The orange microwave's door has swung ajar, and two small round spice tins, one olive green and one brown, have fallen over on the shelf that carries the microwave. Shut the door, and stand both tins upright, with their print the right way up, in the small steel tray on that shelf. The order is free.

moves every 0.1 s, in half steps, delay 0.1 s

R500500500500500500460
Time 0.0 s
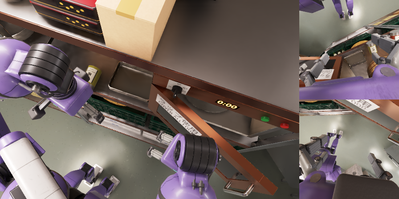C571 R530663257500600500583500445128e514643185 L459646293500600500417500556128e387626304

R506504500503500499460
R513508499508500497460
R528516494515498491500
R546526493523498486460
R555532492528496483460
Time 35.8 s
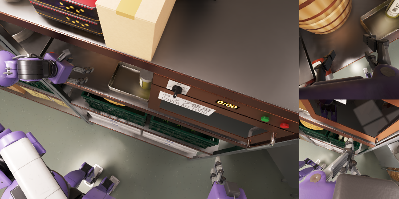C571 R570681251512569571599500483000e545711168 L433697354529583548580507440092e333664324

L396512529488474525500
L396516527488474525500
L403514526488476523500
L427510520491482518500
L454504514495488513500
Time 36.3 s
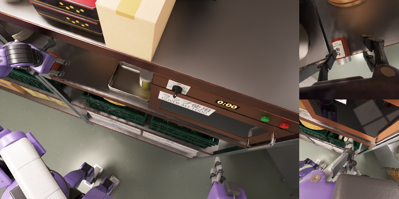C571 R570681251512569571599500483000e545711168 L406700361499591541589519459083e327669322

L478502506
hold
L498500499499498502500
hold
hold
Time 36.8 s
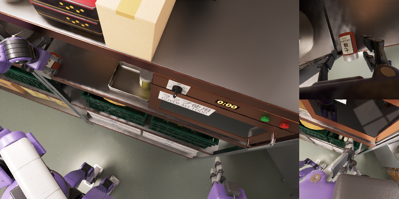C571 R570681251512569571599500483000e545711168 L399701363491592538590524463083e326670322

hold
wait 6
L500516506
L497534512
L495546517
L494550519498502499500
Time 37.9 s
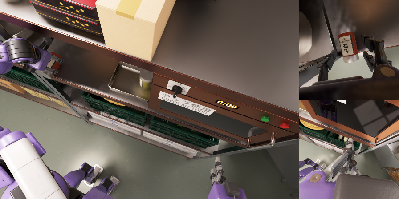C571 R570681251512569571599500483000e545711168 L399706365491592538590524463083e325672322

L495548517
L497540514
L501528509
L507518503
L519508495
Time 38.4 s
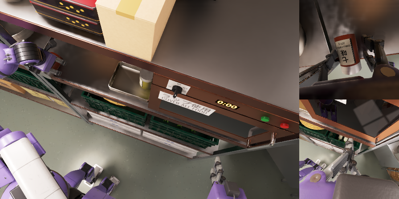C571 R570681251512569571599500483000e545711168 L399717368491593537590523463083e324674323

L531502489e520480508
L531500489
L523500492
L510502496
hold
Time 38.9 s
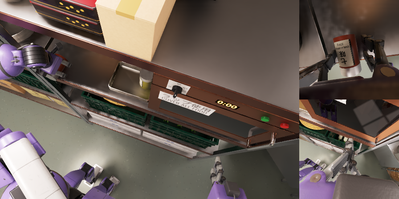C571 R570681251512569571599500483000e545711168 L405717366491592537590524463083e329671325

hold
hold
hold
hold
hold
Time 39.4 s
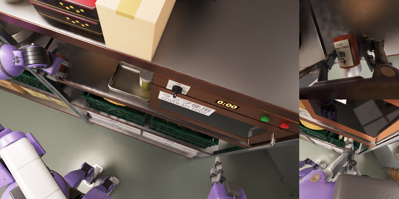C571 R570681251512569571599500483000e545711168 L405717366492592537590523462083e329671325

L494504493495500496509
L488508487489498491500
L480514479482498486500
L476518473479498483460
L477516476481498484460
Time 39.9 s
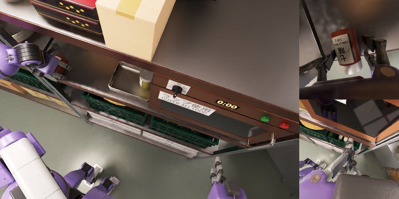C571 R570681251512569571599500483000e545711168 L402720363499596527592512462093e324674323

L485510483485498490460
L495506491493498495460
L499502497498500499460
L500500500500500500460
L500500500500500500490
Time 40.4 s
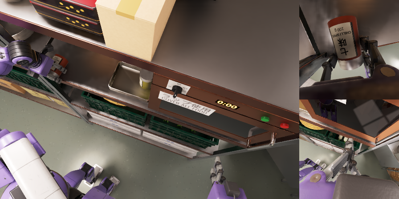C571 R570681251512569571599500483000e545711168 L399722359505598519593502462066e318678319

L500500500500500500490
L499500502500500500490
hold
L500500500
hold
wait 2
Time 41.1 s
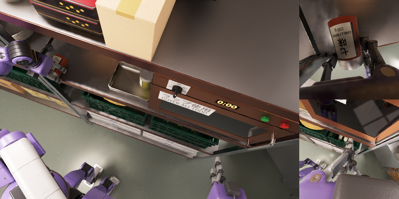C571 R570681251512569571599500483000e545711168 L399722359505598519592502462066e318678319

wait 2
L503490499496496498500
L507480499491490494500
L516470493488482487500
L521466485488476482500
L525470476490472481500
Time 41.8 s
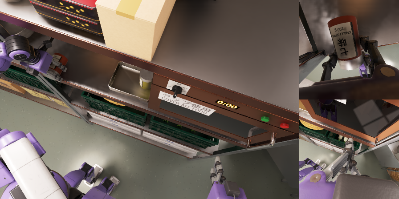C571 R570681251512569571599500483000e545711168 L402716358512599512596491474066e319677319

L527478470490472481500
L528482468491472479500
L528482468491470479500
L528484468491470479500
L530484469491472479500
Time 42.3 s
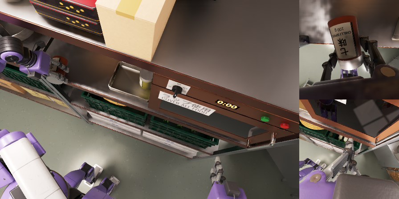C571 R570681251512569571599500483000e545711168 L409712350526596509597474501066e318678318

L530482473490472481500
L533480477489474480500
L540480486486476477500
L546480493482478475500
L548478498481480477500
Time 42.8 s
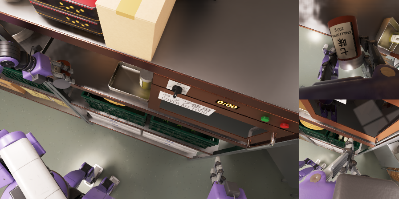C571 R570681251512569571599500483000e545711168 L420706344545589505584456532066e316678317

L548478498481480477500
L548478498482480475500
L548478498482480475500
L548476498480480475500
L549478501480480475500
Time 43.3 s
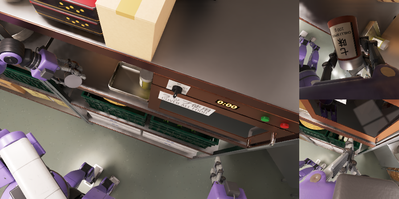C571 R570681251512569571599500483000e545711168 L434700343563577500564448556066e318677318

L549478501481480477500
L548478498481480477500
L548478498482480475500
L548480500482480475500
L548484504479480477500
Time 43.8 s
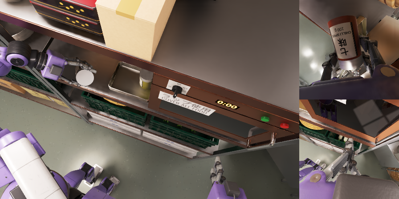C571 R570681251512569571599500483000e545711168 L448695343579561500540448576066e320676320

L549490507479482478500e510492506
L550498510476482479500e516488509
L549498511476482479500
L549500513476482479500
L549502513475484481500
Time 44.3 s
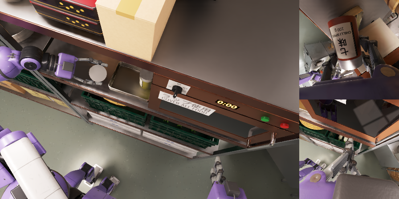C571 R570681251512569571599500483000e545711168 L461693345589546502518461590066e324674322

L549502513475484481500
L549502513476482479500
L549502513476482479500
L549502511475482481500
L545504507479484483500
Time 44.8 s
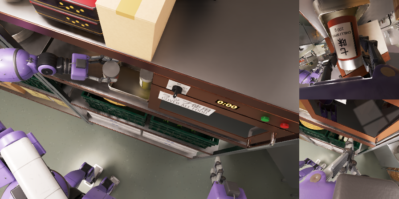C571 R570681251512570571599500483000e545711168 L476694349595529509495486599066e335669328

L534506501484488487500e554412479
L525504502487488488500e556414473
L519504506490488492500e548440483
L515508506491488494500e535468495
L507508505
